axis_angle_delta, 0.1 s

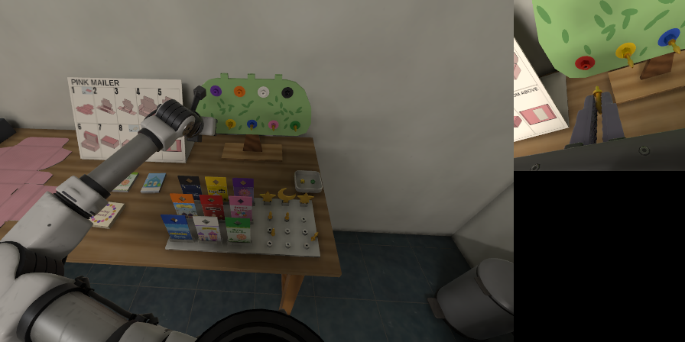R 853 183 945, 78 -4 -62, -8 -100 -3, 8. Base. Camera 252 2 1342, 72 2 -69, 3 -100 0

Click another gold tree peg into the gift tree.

position: 4.0 1.3 -3.0; rotation: -0.28 -0.91 0.30 8.3; gripper: 0.0
